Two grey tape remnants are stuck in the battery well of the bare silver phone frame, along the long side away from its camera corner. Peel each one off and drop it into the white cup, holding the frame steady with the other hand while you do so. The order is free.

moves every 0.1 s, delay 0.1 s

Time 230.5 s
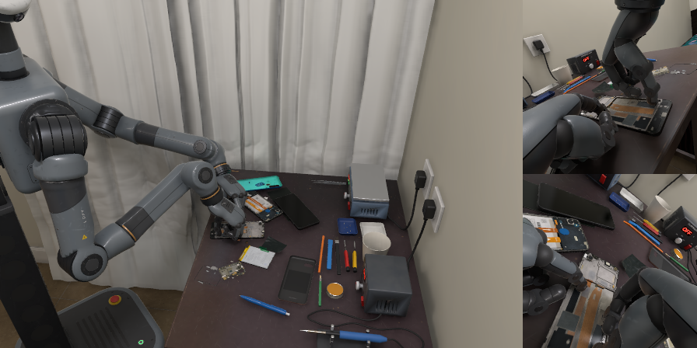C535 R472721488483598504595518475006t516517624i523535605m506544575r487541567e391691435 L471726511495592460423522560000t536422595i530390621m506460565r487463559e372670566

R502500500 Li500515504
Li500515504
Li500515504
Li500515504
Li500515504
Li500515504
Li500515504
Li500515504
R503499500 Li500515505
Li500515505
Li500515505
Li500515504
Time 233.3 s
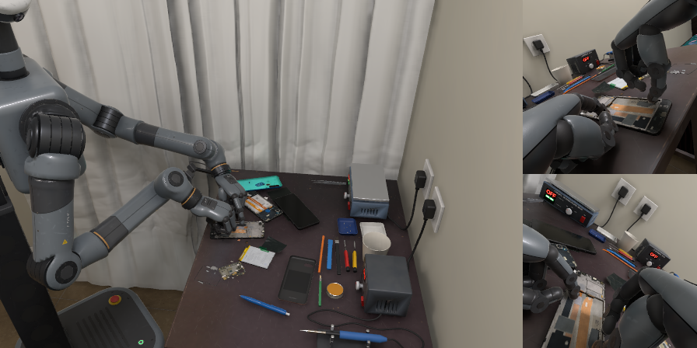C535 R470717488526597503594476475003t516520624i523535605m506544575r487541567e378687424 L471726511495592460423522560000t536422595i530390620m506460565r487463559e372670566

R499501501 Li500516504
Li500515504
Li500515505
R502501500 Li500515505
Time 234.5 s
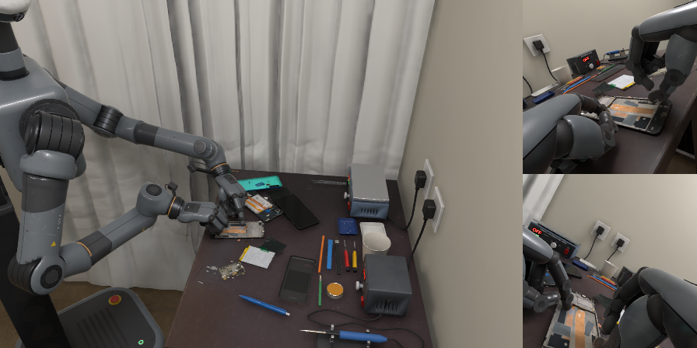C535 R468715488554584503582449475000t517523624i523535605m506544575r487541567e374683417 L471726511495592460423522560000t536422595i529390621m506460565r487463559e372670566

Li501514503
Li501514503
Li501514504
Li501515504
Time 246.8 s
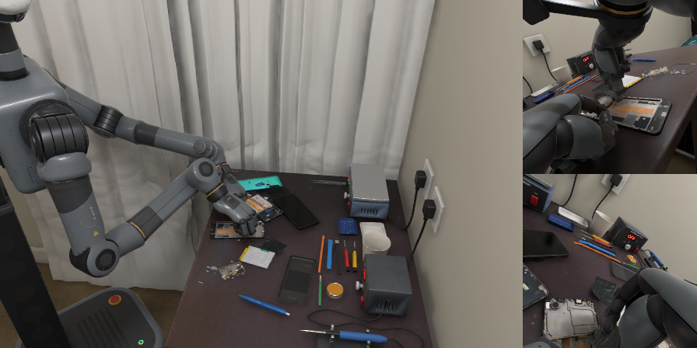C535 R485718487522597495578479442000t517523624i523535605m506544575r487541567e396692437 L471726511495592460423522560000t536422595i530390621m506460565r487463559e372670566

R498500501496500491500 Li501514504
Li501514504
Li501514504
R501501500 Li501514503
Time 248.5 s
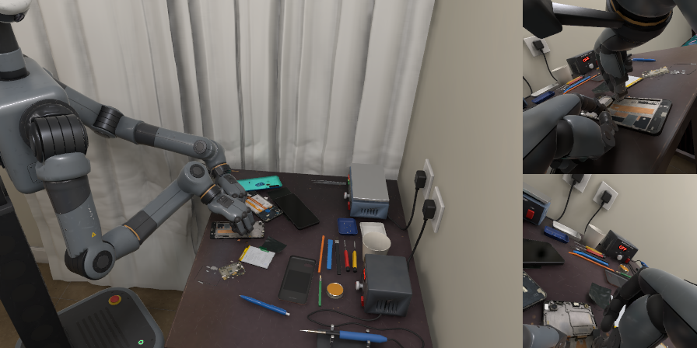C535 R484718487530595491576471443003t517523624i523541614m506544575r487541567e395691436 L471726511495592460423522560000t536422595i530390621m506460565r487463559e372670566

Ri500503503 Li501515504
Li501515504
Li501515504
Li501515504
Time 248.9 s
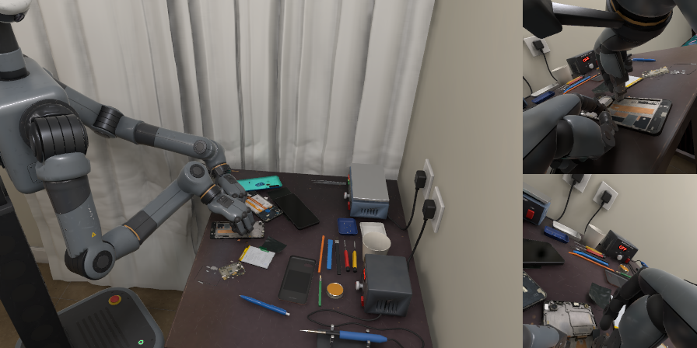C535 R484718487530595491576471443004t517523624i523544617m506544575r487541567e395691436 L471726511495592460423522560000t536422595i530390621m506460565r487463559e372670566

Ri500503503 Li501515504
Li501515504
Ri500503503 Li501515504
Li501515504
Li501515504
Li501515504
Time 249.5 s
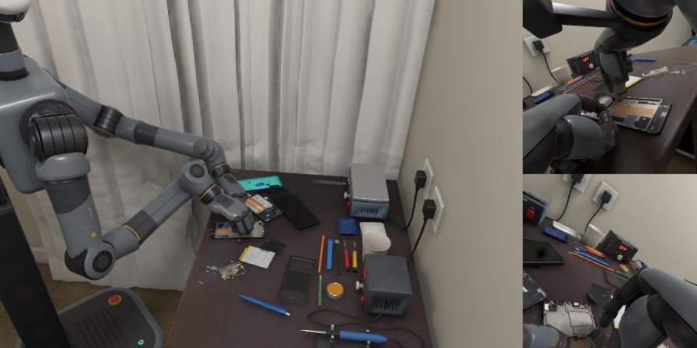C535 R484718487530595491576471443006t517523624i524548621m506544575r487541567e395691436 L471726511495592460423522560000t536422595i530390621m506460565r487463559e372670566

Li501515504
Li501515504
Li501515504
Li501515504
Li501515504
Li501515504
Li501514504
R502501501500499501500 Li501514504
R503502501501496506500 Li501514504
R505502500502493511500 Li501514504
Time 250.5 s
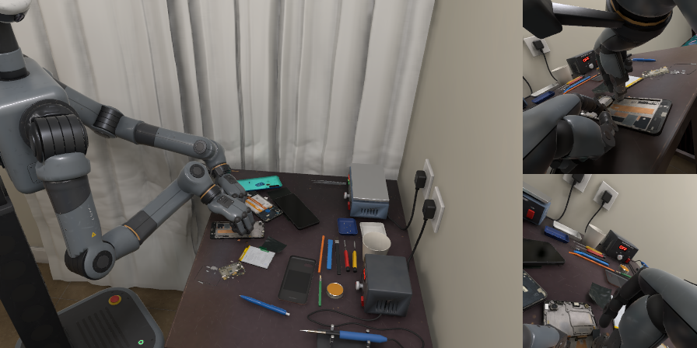C535 R485718487529595492578472444006t517523624i524548621m506544575r487541567e396691435 L471726511495592460423522560000t536422595i530390621m506460565r487463559e372670566

R506502500502492513500 Li501514504
R506502501501492513500 Li501514504
R506503501501492513500 Li501514504
R505503501502493511500 Li501514504
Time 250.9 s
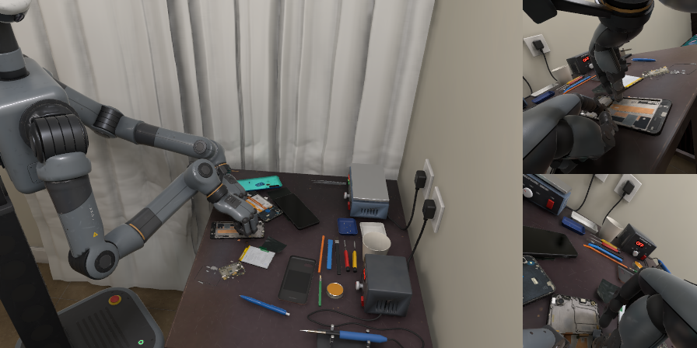C535 R486719487511599497587489453006t517523624i524548621m506544575r487541567e399691436 L471726511495592460423522560000t536422595i530390621m506460565r487463559e372670566

R504502501501496506500 Li501514504
Li501514504
R501501500500500501500 Li501514504
Li501514504
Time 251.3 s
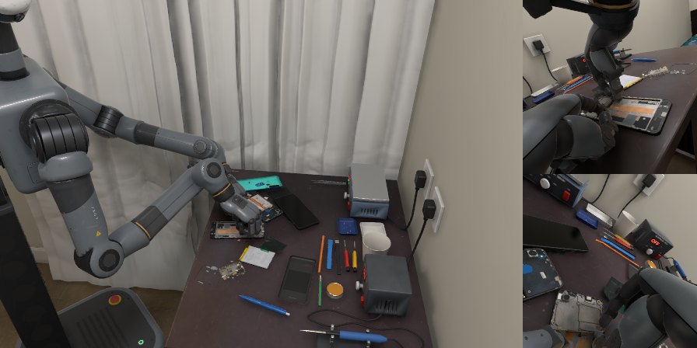C535 R487719488504600498590496457006t517523624i524548621m506544575r487541567e400691437 L471726511495592460423522560000t536422595i530390621m506460565r487463559e372670566

Li501514505
Li501514505
Rt501505500 Li501515504
Li501513504
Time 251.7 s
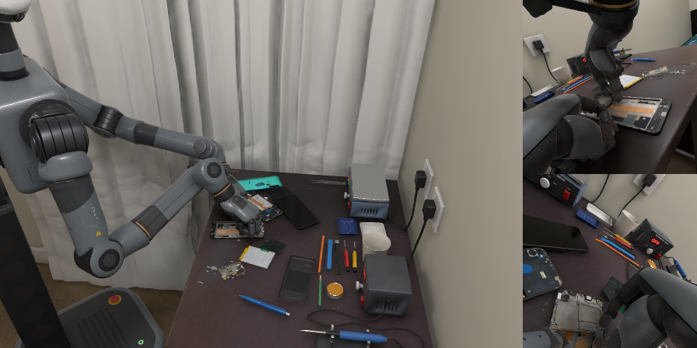C535 R486719488503600498590496457006t517523624i524548621m506544575r487541567e400691437 L471726512495592460423522560000t536422595i530390621m506460565r487463559e372670566

Li501513504
Li501514504
Li501513504
Li501513504
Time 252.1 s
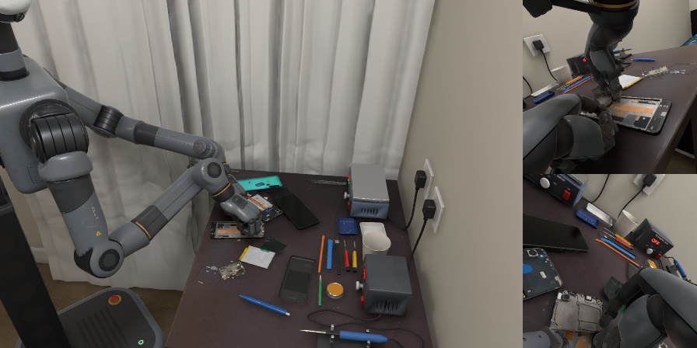C535 R486719488503600498590496457002t518528624i524548621m506544575r487541567e400691437 L471726512495592460423522560000t536422595i530390621m506460565r487463559e372670566

Li501513504
Li501513503
Li501513503
Li501513503
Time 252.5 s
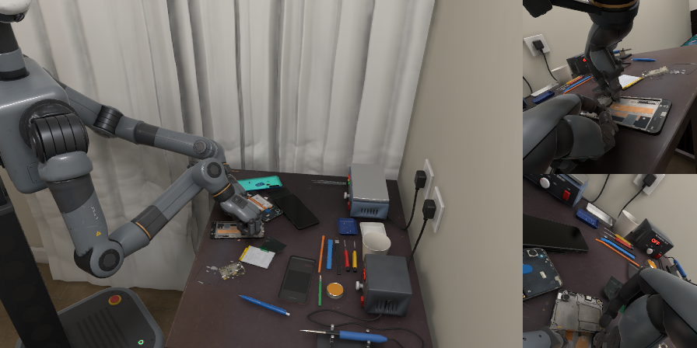C535 R486719488503600499590497457002t518528624i524548621m506544575r487541567e400691437 L471726511495592460423522560000t536422595i530390620m506460565r487463559e372670566

Li501514504
Li501514504
Li501514504
Li501514504
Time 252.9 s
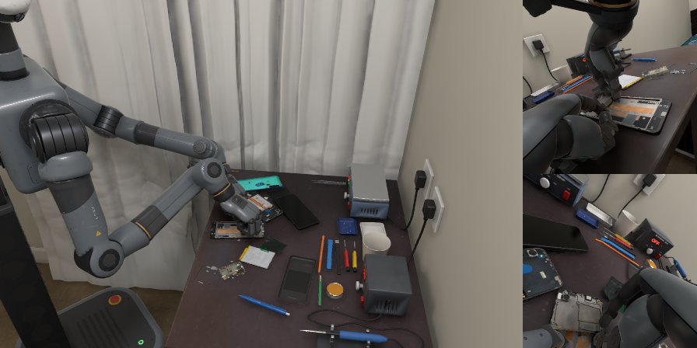C535 R486719488503600499590496457002t518528624i524548621m506544575r487541567e400691437 L471726511495592460423522560000t536422595i530389620m506460565r487463559e372670566

R500502500501500502500 Li501514504
R500502501502500504500 Li501514504
R500502501502500505500e503499501 Li501515505
R500502501502500504500 Li501515505
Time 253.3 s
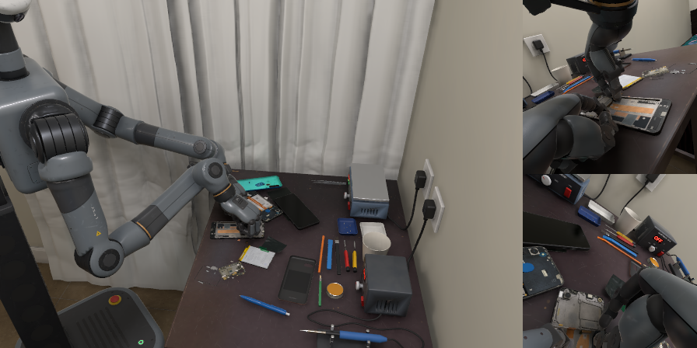C535 R486720488499600501590502457001t518528624i524548621m506544575r487541567e401691437 L471726511495592460423522560000t536422595i530389620m506460565r487463559e372670566

Li501515505
Li501515504
Li501515504
Li501515504
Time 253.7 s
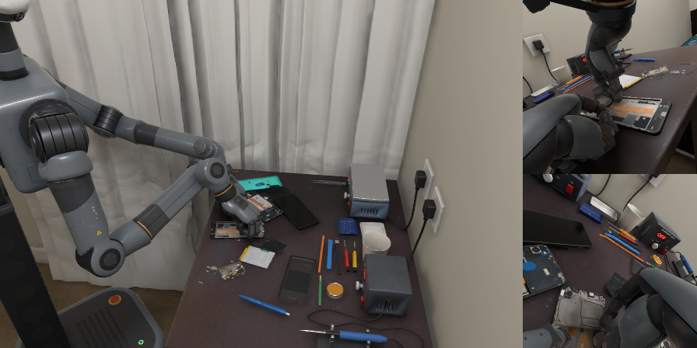C535 R486720488497600502590503457001t518528624i524548621m506544575r487541567e401691437 L471726511495592460423522560000t536422595i530390621m506460565r487463559e372670566

Ri500497498 Li501515504
Li501514504
Ri500497498 Li501514504
Ri500498498 Li501514504
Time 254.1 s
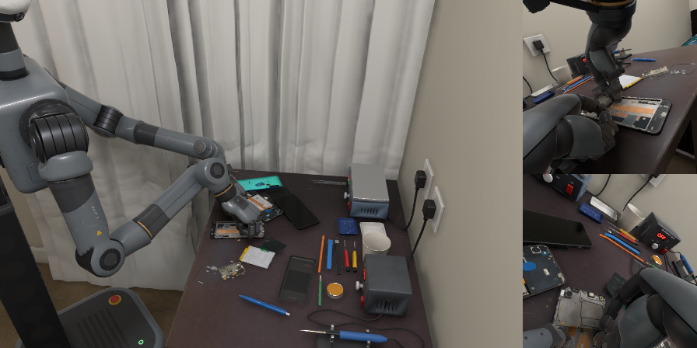C535 R486720488497600502590503457000t518528624i523545619m506544575r487541567e401691437 L471726511495592460423522560000t536422595i530390621m506460565r487463559e372670566

Li501514504
Li501514504
Li501514504
Li501514504
Li501514504
Li501514504
Li501514504
Li501514504
Li501514504
R501501500500500501500 Li501514504
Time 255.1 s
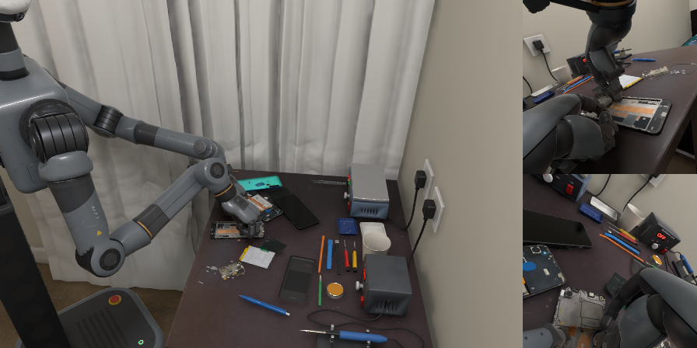C535 R486720488497600502590503457000t518528624i523544617m506544575r487541567e401691437 L471726511495592460423522560000t536422595i530390621m506460565r487463559e372670566

R502502499501500504500 Li501514504
R504503499502500506500 Li501514504
R504503499503500507500 Li501514504
R503503499503500506500 Li501514504
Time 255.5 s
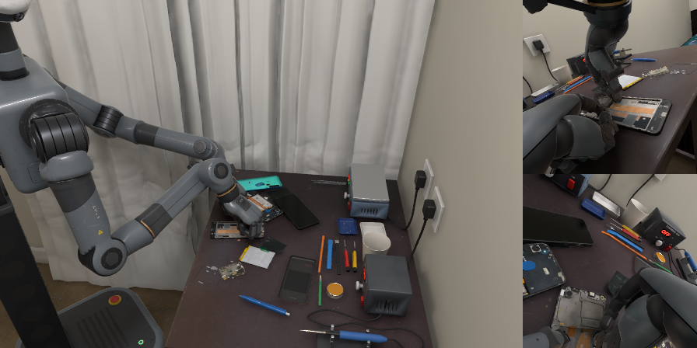C535 R486720488490599504590511457000t518528624i523544617m506544575r487541567e402691439 L471726511495592460423522560000t536422595i530390621m506460565r487463559e372670566

Li501514504
Rt500499500 Li501514504
Rt499498501 Li501514504
Rt499497501 Li501514504
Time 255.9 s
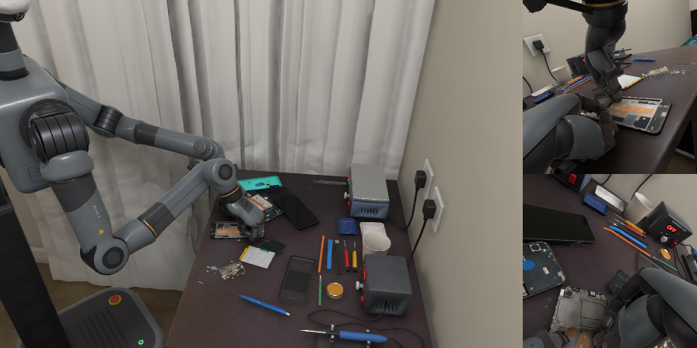C535 R486721488487599506590514458000t518527624i523544617m506544575r487541567e403691439 L471726511495592460423522560000t536422595i530390621m506460565r487463559e372670566

Rt499498501 Li501514504
Li501514504
Li501514504
Li501514504
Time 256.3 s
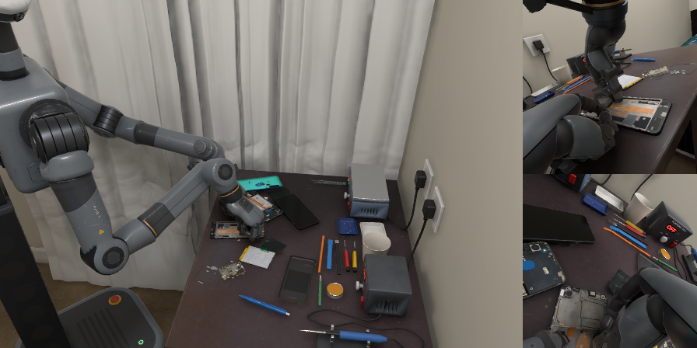C535 R486721488488599506590514458002t517525625i523544617m506544575r487541567e403691439 L471726511495592460423522560000t536422595i530390621m506460565r487463559e372670566

Rt500501500 Li501514504
Rt501502499 Li501514504
Rt501503499 Li501514504
Rt501504498 Li501514504
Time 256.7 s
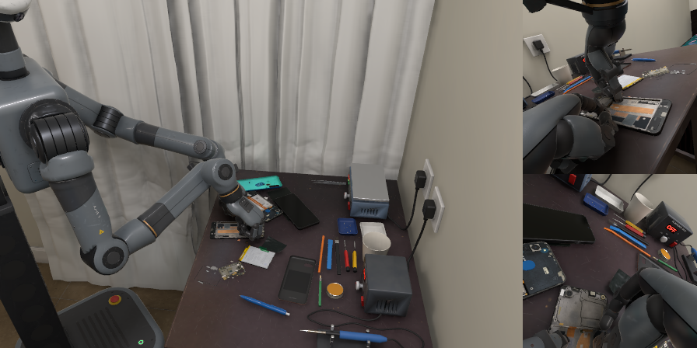C535 R486721488488599506590514458001t517526624i523544617m506544575r487541567e403691439 L471726511495592460423522560000t536422595i530390621m506460565r487463559e372670566

Li501514504
Li501514504
Li501514504
Li501514504
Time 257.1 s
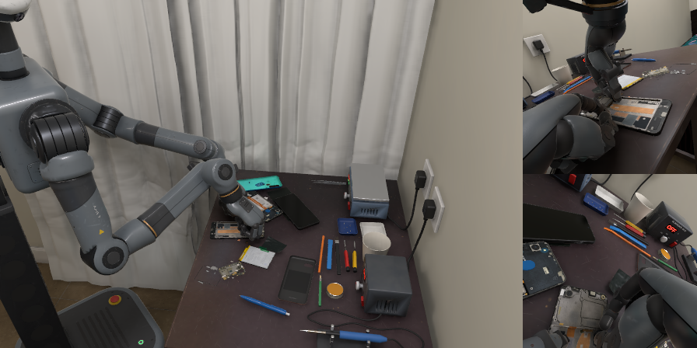C535 R486721488488599506590514458000t518529623i523544617m506544575r487541567e403691439 L471726511495592460423522560000t536422595i530390621m506460565r487463559e372670566

Rt500499501 Li501514504
R502501500501501503500 Li501514504
R502502500502501505500 Li501514504
R502503500502500505500 Li501514504
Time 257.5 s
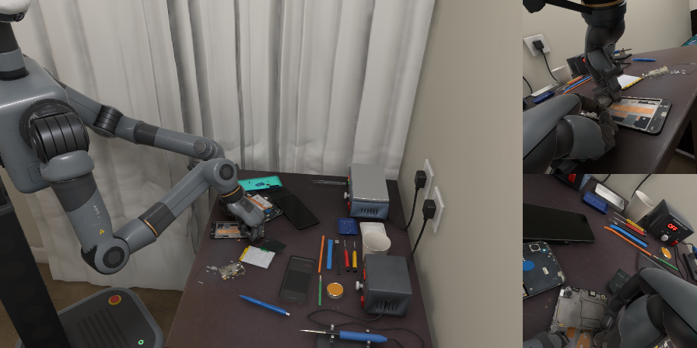C535 R486721488484598507589517457000t518528624i523544617m506544575r487541567e404691440 L471726511495592460423522560000t536422595i530390621m506460565r487463559e372670566

Li501514504
Li501514504
R501501500 Li501514504
Rt499499500 Li501514504
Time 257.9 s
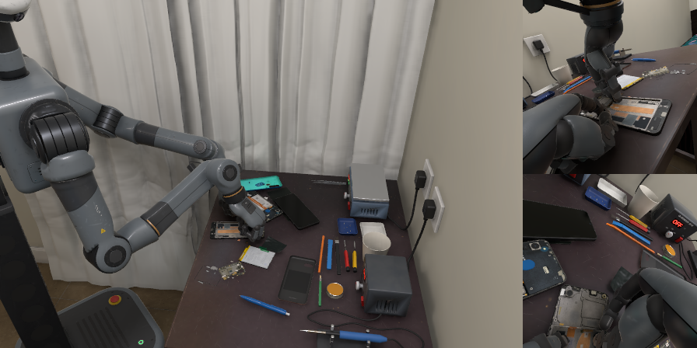C535 R486721488482598508588520458000t518528624i523544617m506544575r487541567e404691441 L471726511495592460423522560000t536422595i530390621m506460565r487463559e372670566

Rt499498501 Li501514504
Rt499497501 Li501514504
Rt499497501 Li501514504
Rt500501500 Li501514504
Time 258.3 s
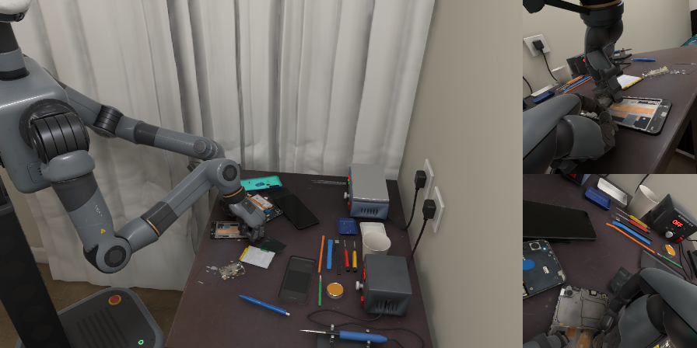C535 R486721488482598508588520458002t517525625i523544617m506544575r487541567e404691441 L471726511495592460423522560000t536422595i530390621m506460565r487463559e372670566

Li501514504
Rt501503499 Li501514504
Li501514504
Li501514504
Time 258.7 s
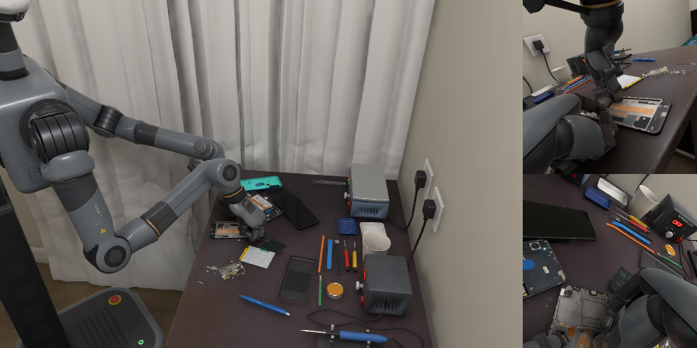C535 R486721488482598508588520458000t517527624i523544617m506544575r487541567e404691441 L471726511495592460423522560000t536422595i530390621m506460565r487463559e372670566

Rt500501499 Li501514504
Li501514504
Li501514503
Rt501503500 Li501514503
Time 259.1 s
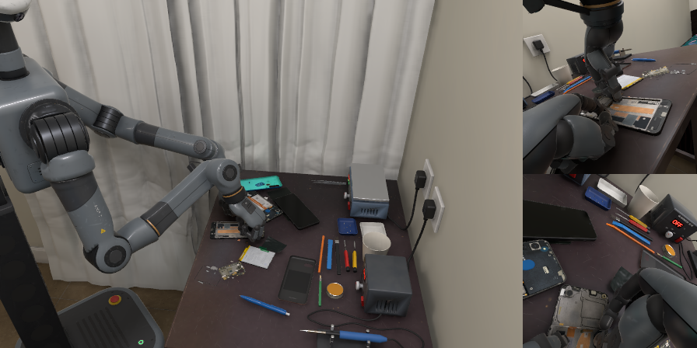C535 R486721488482598508588520458000t517528623i523544617m506544575r487541567e404691441 L471726511495592460423522560000t536422595i530390621m506460565r487463559e372670566

R501500500t501502501 Li501514504
Li501515504
Rt500503500 Li501516504
Rt500504500 Li501515504
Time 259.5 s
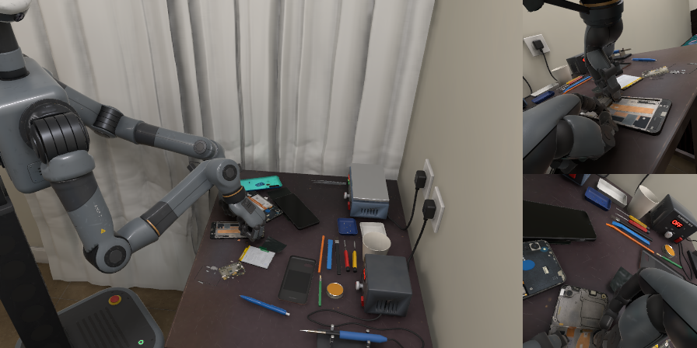C535 R486721488482598508588520458000t518530624i523544617m506544575r487541567e404691441 L471726511495592460423522560000t536422595i530390620m506460565r487463559e372670566

Li501516505
Rt501505500 Li501516505
Rt501505499 Li501516505
Rt501505499 Li501516505
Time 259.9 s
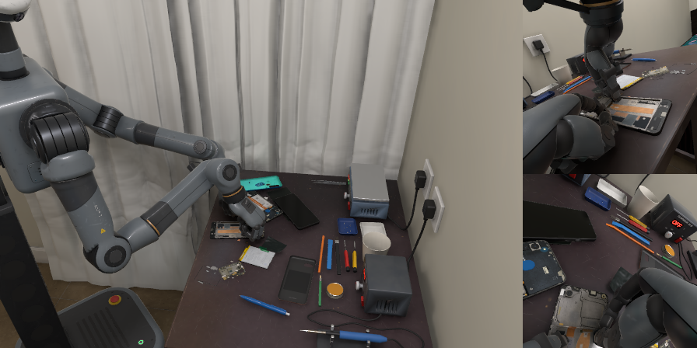C535 R486721488482598508588520458000t518532625i523544617m506544575r487541567e404691441 L471726511495592460423522560000t536422595i530390620m506460565r487463559e372670566

Ri500501500 Li501516504
Li501516504
Rt501502499 Li501515504
Rt500501499i500499499 Li501515504
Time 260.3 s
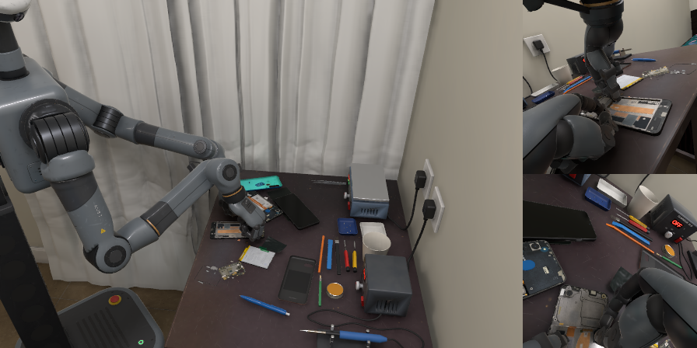C535 R486721488482598508588520458000t518533624i524546618m506544575r487541567e404691441 L471726511495592460423522560000t536422595i530390621m506460565r487463559e372670566

Rt500500499i500498499 Li501515504
R501502500 Li501515504
R499501500 Li501515504
Rt500503500 Li501515504
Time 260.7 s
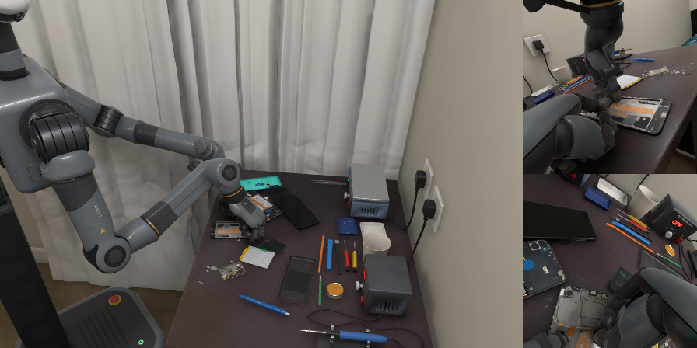C535 R486721488482598508588520458000t518531624i523544617m506544575r487541567e404691441 L471726511495592460423522560000t536422595i530390621m506460565r487463559e372670566

Li501515504
Rt501503500i500499500 Li501515505
Rt501503500 Li501515505
R501501500500500501500 Li501515504
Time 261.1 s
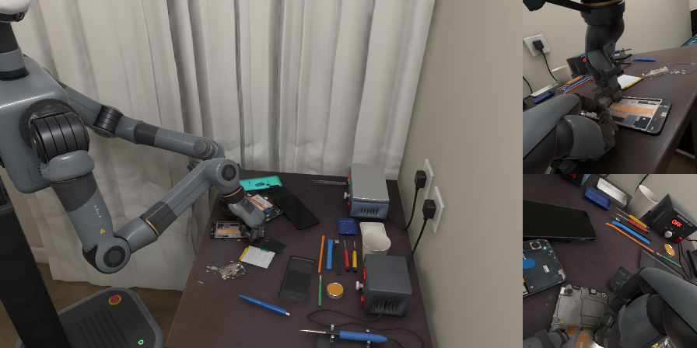C535 R486721488482598508588520458000t518533624i523544617m506544575r487541567e404691441 L471726511495592460423522560000t536422595i530390621m506460565r487463559e372670566

R502503500503500505500 Li501515504
R503504499505500510500 Li501514504
R502503499504500509500 Li501515504
Li501515504
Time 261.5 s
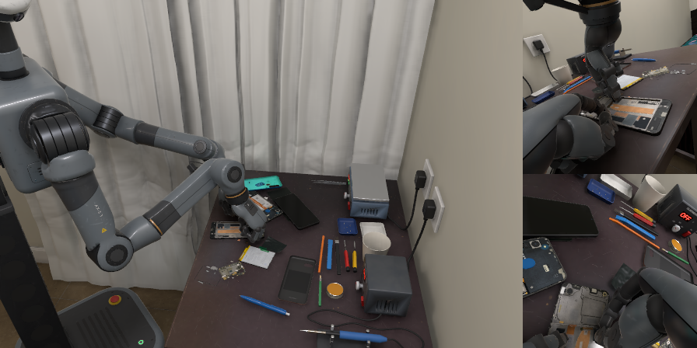C535 R486721487473595513586530459000t518533624i523544617m506544575r487541567e406691443 L471726511495592460423522560000t536422595i530390621m506460565r487463559e372670566

R501502501 Li501515504
Li501515504
Li501515504
R501501500 Li501515504
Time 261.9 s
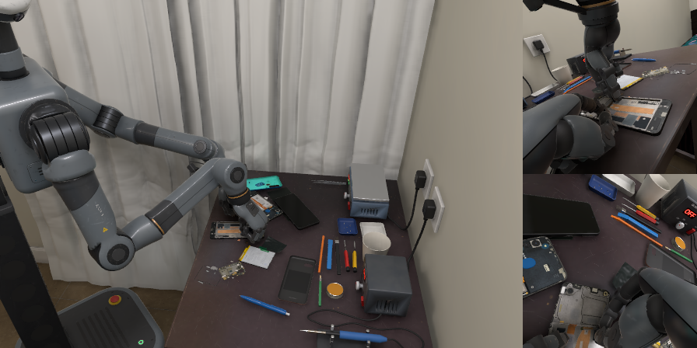C535 R486721488472595513586531459000t518533624i523544617m506544575r487541567e406691443 L471726511495592460423522560000t536422595i529390621m506460565r487463559e372670566

R501499500 Li501514504
R501497500 Li501514504
R501496500 Li501514504
R500495500 Li501514504
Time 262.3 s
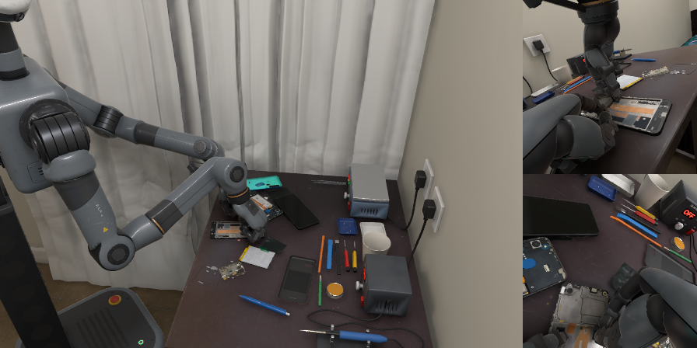C535 R486720488472595513586531459000t518533624i523544617m506544575r487541567e406691443 L471726511495592460423522560000t536422595i530390621m506460565r487463559e372670566

R500494500 Li501514504
R500496501 Li501514504
Li501514504
R501500500 Li501514504
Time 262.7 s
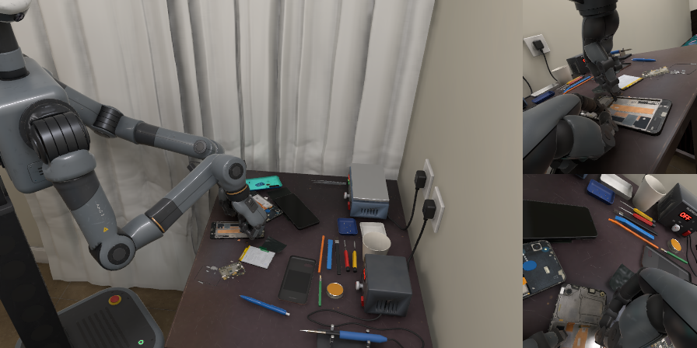C535 R485718488472595513586531459000t518533624i523544617m506544575r487541567e406691443 L471726511495592460423522560000t536422595i530390621m506460565r487463559e372670566

Li501514504
Li501514504
Li501514504
R503498500500499500500 Li501514504
R505490500500499499500 Li501514504
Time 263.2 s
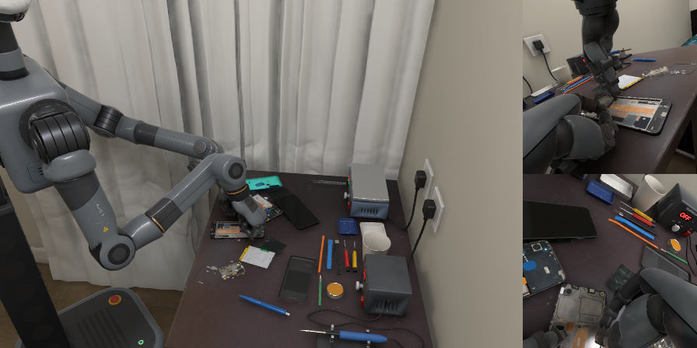C535 R486717488472595513586531459000t518533624i523544617m506544575r487541567e406691443 L471726511495592460423522560000t536422595i530390621m506460565r487463559e372670566

R510481498500498497500 Li501514504
R517474496499496495500 Li501514503
R526472494498494494500 Li501514503
R536472492498492492500e527490492 Li501514504
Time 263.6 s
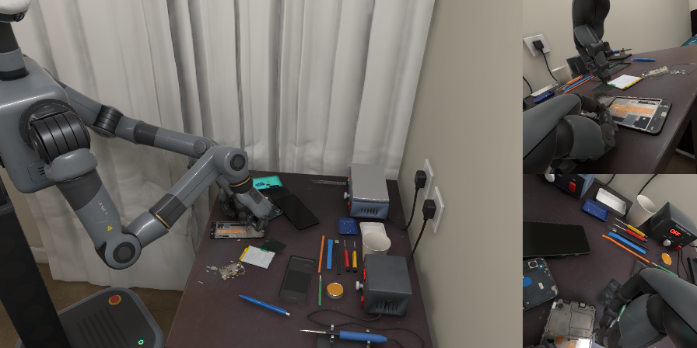C535 R492707486478597510590524464000t518533624i523544617m506544575r487541567e412689443 L471726511495592460423522560000t536422595i530390620m506460565r487463559e372670566

R542475491499492491500 Li501515504
R545479489499492491500 Li501515504
R547482489498492490500 Li501515504
R547484489498492490500 Li501515505
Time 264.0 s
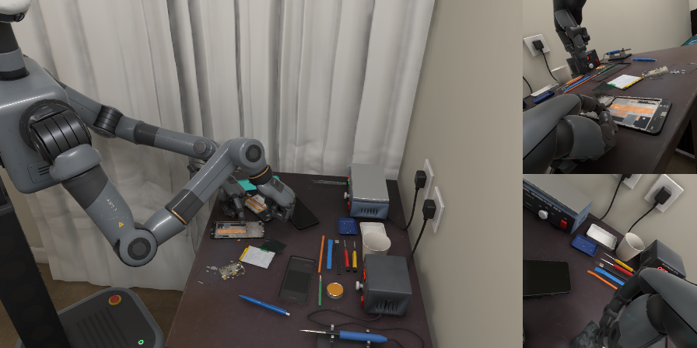C535 R514696481492600505597509477000t518533624i523544617m506544575r487541567e424684439 L471726511495592460423522560000t536422595i530390620m506460565r487463559e372670566

R548487488499492490500 Li501516505
R548490488499492490500 Li501515505
R549492488498492490500 Li501515504
R549494488498492490500 Li501515504
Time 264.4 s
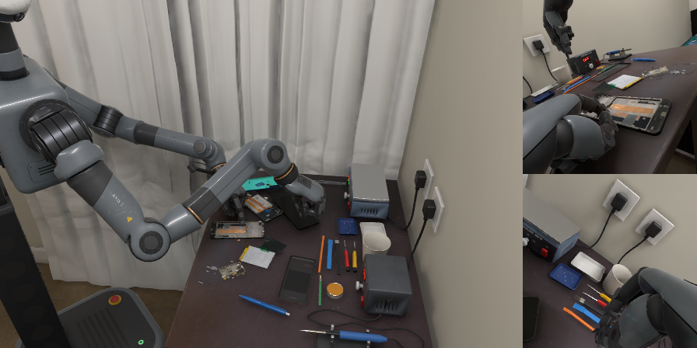C535 R532692476503600503599497487000t518533624i523544617m506544575r487541567e433678438 L471726511495592460423522560000t536422595i530390621m506460565r487463559e372670566

R550497488499492490500 Li501515504
R550500488499492490500 Li501515504
R549502488499492489500 Li501515504
R548507488499492489500 Li501515504
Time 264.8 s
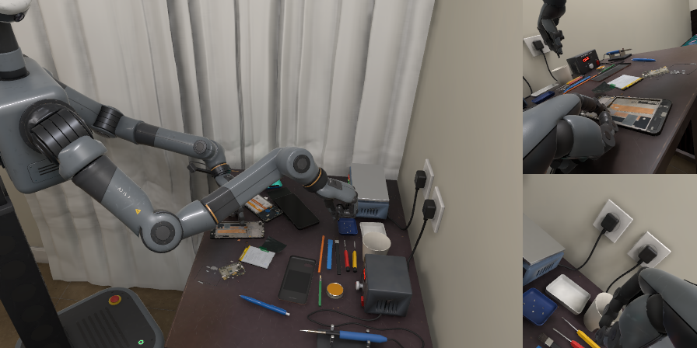C535 R553691471517599502599483499000t518533624i523544617m506544575r487541567e441671438 L471726511495592460423522560000t536422595i530390621m506460565r487463559e372670566

R545513488499493491500 Li501515504
R540518490499496494500 Li501515504
R531523493 Li501515504
R520525496 Li501514504
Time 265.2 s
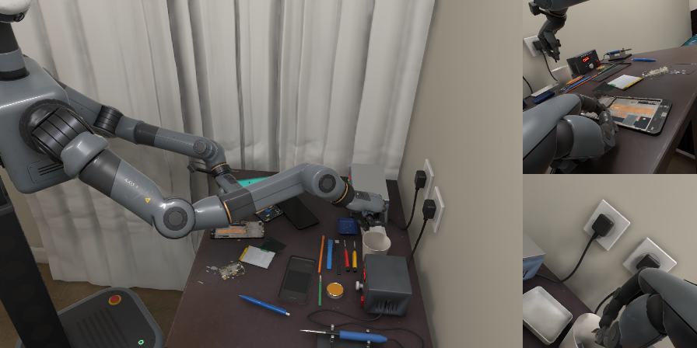C535 R570697466525597502597475506000t518533624i523544617m506544575r487541567e449664443 L471726511495592460423522560000t536422595i529390621m506460565r487463559e372670566

R510524498500500499500 Li501514504
R505520499 Li501514504
R502515500 Li501515504
Li501515504
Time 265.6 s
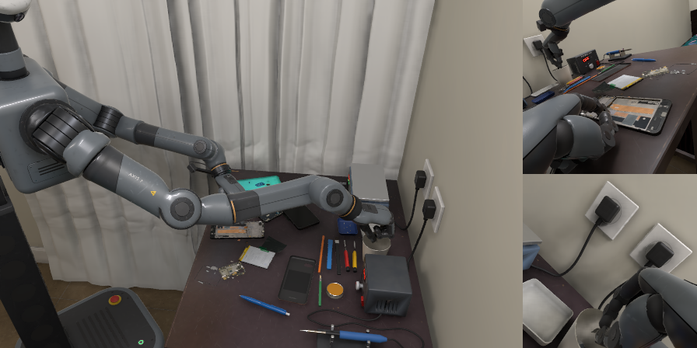C535 R573704465526597502596474506000t518533624i523544617m506544575r487541567e450663446 L471726511495592460423522560000t536422595i530390621m506460565r487463559e372670566

Li501514504
Li501514504
R501502500 Li501514504
Li501514504
Li501514504
R502502500 Li501514504
Li501514504
